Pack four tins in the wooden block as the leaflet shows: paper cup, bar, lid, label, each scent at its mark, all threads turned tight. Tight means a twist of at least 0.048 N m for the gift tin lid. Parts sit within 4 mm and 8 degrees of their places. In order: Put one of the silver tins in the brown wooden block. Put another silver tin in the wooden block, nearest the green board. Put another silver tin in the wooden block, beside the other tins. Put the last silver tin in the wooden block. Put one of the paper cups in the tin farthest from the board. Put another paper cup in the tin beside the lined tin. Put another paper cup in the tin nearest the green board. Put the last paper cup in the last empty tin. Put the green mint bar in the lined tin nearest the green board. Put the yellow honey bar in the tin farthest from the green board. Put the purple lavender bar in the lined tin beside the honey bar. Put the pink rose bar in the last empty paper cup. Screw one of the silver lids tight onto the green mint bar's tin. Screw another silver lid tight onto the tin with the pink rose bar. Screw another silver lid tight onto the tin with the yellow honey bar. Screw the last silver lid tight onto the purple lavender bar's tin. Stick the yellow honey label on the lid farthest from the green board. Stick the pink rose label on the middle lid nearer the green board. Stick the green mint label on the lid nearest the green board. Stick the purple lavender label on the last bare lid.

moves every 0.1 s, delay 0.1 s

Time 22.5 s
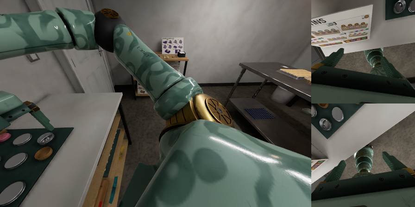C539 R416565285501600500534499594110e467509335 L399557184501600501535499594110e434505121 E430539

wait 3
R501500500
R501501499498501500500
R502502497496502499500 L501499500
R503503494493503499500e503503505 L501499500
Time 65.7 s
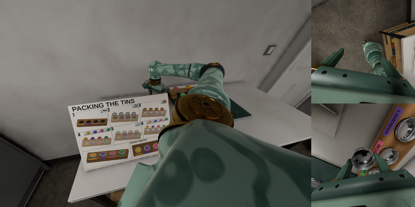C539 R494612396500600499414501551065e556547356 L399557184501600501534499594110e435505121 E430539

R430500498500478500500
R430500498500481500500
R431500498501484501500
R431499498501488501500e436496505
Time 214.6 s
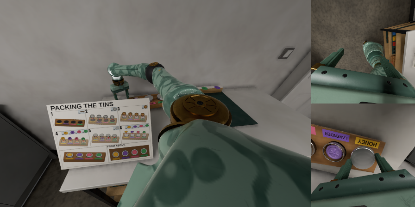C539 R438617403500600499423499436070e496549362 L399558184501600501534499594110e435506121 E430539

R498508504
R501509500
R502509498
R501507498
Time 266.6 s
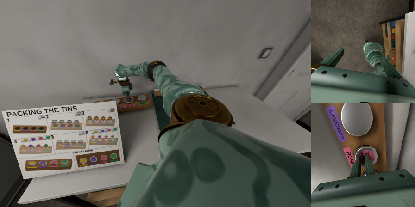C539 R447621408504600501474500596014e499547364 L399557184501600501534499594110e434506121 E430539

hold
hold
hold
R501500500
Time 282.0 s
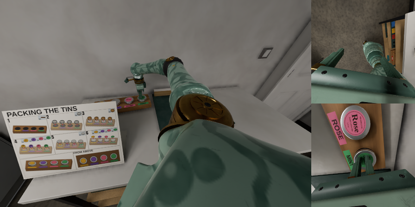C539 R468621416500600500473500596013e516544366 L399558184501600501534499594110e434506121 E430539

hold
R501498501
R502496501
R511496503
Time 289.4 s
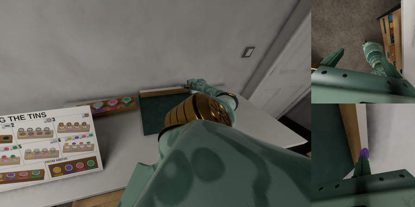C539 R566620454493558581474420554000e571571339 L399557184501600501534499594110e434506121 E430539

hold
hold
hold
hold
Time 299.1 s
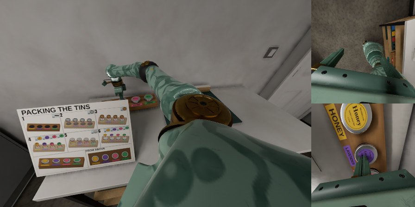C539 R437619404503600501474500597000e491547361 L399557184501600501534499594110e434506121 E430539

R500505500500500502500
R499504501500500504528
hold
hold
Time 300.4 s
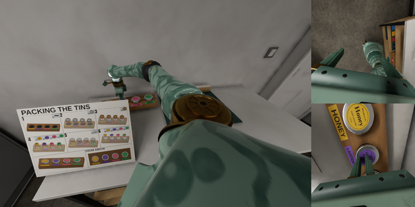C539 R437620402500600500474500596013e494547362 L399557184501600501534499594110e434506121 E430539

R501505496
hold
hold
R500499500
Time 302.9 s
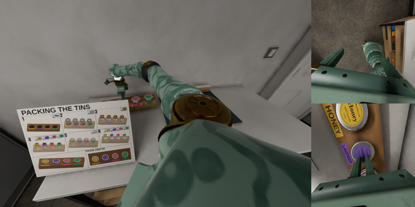C539 R439618406500600500474500597013e493547361 L399557184501600501534499594110e434506120 E430539

R507451484499500501537
R507457478496502504500
R507466474491504508500e535488505
R508472469487505512500e539493505
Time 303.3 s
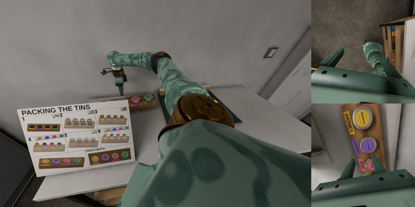C539 R441600400496600497476502597050e504539365 L399557184501600501534499594110e434506121 E430539

R510472464485506514500
R511469459484507515500
R512466455484507515500
R512464454484506515500
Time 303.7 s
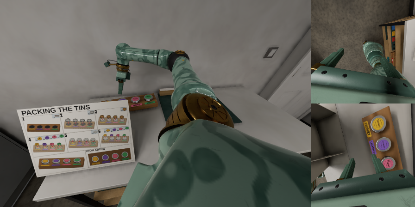C539 R444588384475595479483517597050e521538366 L399557184501600501534499594110e434506121 E430539

R513464454484506515500
R513464454484506514500
R513464454484506514500
R512465457484506515500
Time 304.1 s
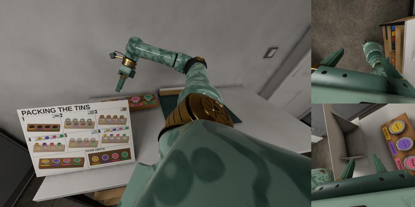C539 R450573365454581465487533593050e540543363 L399557184501600501534499594110e434506121 E430539

R510469460484506515500e531519486
R505479462487505512500e523520488
R499492464490503508500e516515491
R491506473494502505500
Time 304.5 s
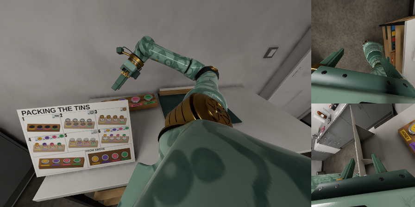C539 R453562349437564456487547587050e552551358 L399557184501600501534499594110e434506121 E430539

R488515482
R491513492
R497506497
R500501500
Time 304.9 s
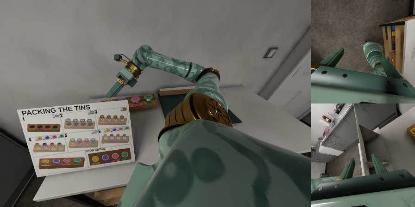C539 R449567343434560454486550586050e554552357 L399558184501600501534499594110e434506121 E430539

hold
hold
hold
R494505494500500500476
R487511489
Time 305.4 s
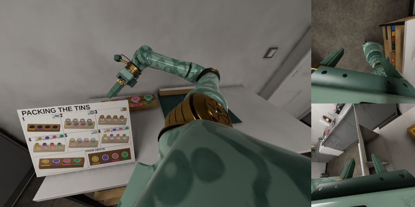C539 R449567343434560454486550585050e554552357 L399558184501600501534499594110e434506121 E430539

R483514486
R483514486
R485513486
R487512488500500500500
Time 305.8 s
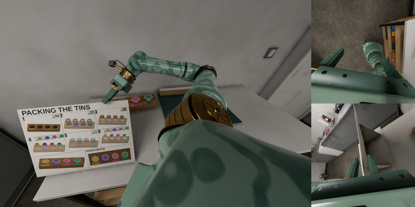C539 R443572338435560454486550585026e550550359 L399558184501600501534499594110e434506121 E430539

R492507493
R497503497
hold
R501499500500500500474
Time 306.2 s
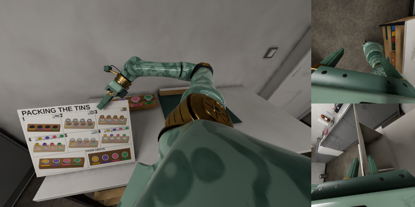C539 R439576334435560454486550585026e547548360 L399558184501600501534499594110e434506121 E430539

hold
hold
hold
hold
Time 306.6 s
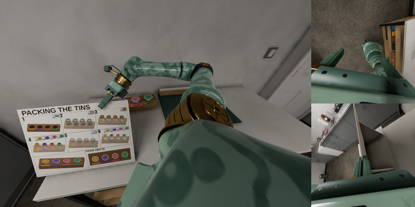C539 R439576334435560454486550585003e547548360 L399558184501600501534499594110e434506121 E430539

hold
R505500502
R510500504
R514500505
R514500506
R513500506
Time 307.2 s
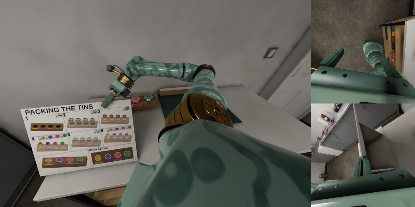C539 R442576336435560454486550585003e550550359 L399558184501600501534499594110e434506121 E430539

R512500506
R513500505
R514500505
R513500505e511510493
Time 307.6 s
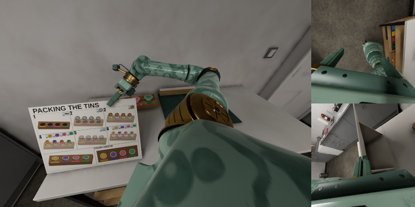C539 R448576338435560454486550585003e555552357 L399558184501600501534499594110e434506121 E430539

R513499506
R512499506
R512499505
R508499503
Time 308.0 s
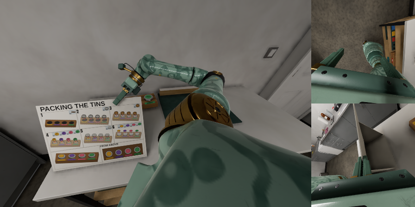C539 R454575341435560454486550585003e560555353 L399557184501600501534499594110e434506121 E430539

hold
hold
hold
R500500500500500500540
R500499500500500500540
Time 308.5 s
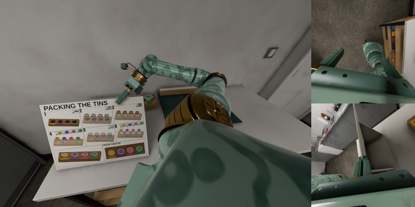C539 R455575341435560454486550585003e560556353 L399557184501600501534499594110e434506121 E430539

R500500500500500500530
hold
hold
hold
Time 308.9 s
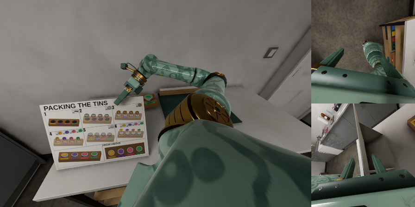C539 R455575341435561454486550585050e560556353 L399557184501600501534499594110e434506121 E430539

R506495503
R514487509
R522479515
R527475518
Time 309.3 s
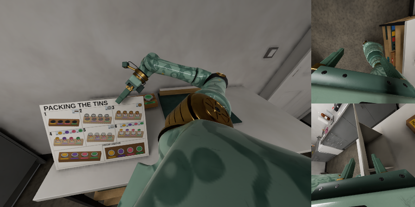C539 R457573343435561454486550585050e562556352 L399557184501600501534499594110e434506121 E430539

R527477521503500501530
R524482524508500502500e507503494
R522486527513500502500e505505495
R520489529516500502500e504504496
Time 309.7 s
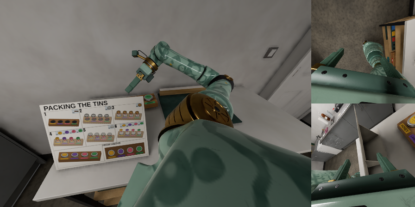C539 R468564352434562457486545588080e566557349 L399557184501600501534499594110e434506121 E430539

R517491526516500502500e503502497
R514493521513500501500e502502498
R509495513509500501500
R504498506
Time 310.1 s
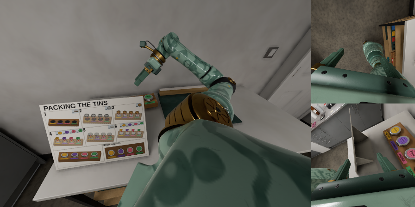C539 R475560362432567471485526595080e567558347 L399557184501600501534499594110e434506121 E430539

hold
hold
hold
hold
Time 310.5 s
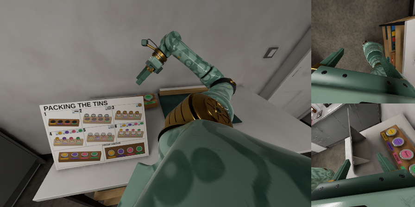C539 R476560364432568473485522596080e567559347 L399557184501600501534499594110e434506121 E430539

hold
hold
hold
hold
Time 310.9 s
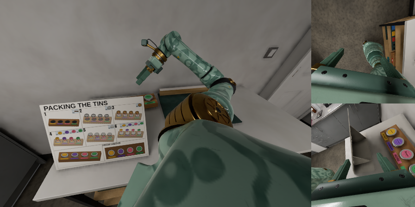C539 R476560364432568473485522596080e567559347 L399557184501600501534499594110e434506121 E430539

hold
hold
hold
hold
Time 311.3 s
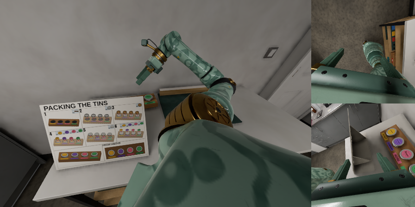C539 R476560364432568473485522596080e567559347 L399557184501600501534499594110e434506121 E430539

done
